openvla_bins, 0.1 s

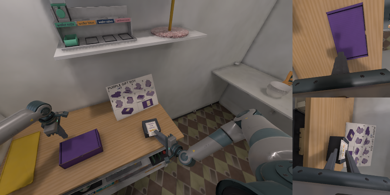R 71 257 813, -56 -25 79, -10 -93 -36, 30. L -510 241 724, -2 72 69, 39 64 -66, 0. Base. Camera 820, 0 -74 -68

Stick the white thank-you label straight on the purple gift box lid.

128 128 128 128 128 128 0 128 128 128 128 128 128 0 128 128 128
